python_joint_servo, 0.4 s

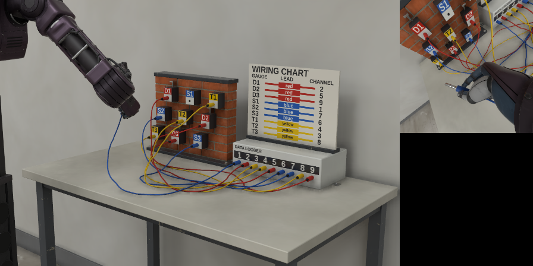R joints -10 48 -13 124 26 -59 130, 427 -215 206, 51 68 -52, 37 -72 -58, 2, tips 14 28 104, 15 48 105, 6 38 52, -8 36 47, -19 35 43. Torso joints 869. Base. Camera -1294 -1157 561, 91 35 -22, 36 -93 0
arm.servo_j([-0.175, 0.836, -0.225, 2.158, 0.451, -1.023, 2.272])
arm.gripper.move(0.002)
arm.move_thumb(0.014, 0.028, 0.104)
arm.move_index(0.015, 0.048, 0.105)
arm.move_middle(0.006, 0.038, 0.052)
arm.move_ring(-0.008, 0.036, 0.047)
arm.move_little(-0.019, 0.035, 0.043)
torso.move(0.869)
base.move(0.000, 0.000, 0.000)

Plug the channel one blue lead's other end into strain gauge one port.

arm.servo_j([0.052, 0.899, -0.138, 1.813, 0.855, -1.022, 2.249])
arm.gripper.move(0.000)
arm.move_thumb(0.018, 0.048, 0.097)
arm.move_index(0.017, 0.030, 0.097)
arm.move_middle(0.006, 0.038, 0.053)
arm.move_ring(-0.008, 0.035, 0.048)
arm.move_little(-0.018, 0.035, 0.043)
